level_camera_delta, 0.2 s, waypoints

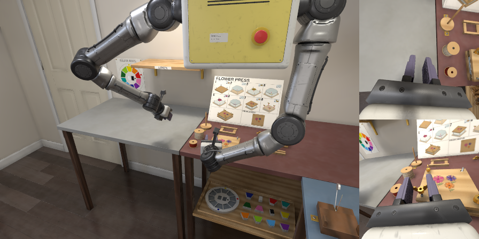R 131 552 923, 13 0 99, 99 2 -13, 33. L -88 491 1084, 37 71 60, 85 0 -52, 20. Base. Camera 633, -2 43 90, 100 5 0

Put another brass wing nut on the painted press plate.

R500504500500500500492 L500500500500500500500 B500500500
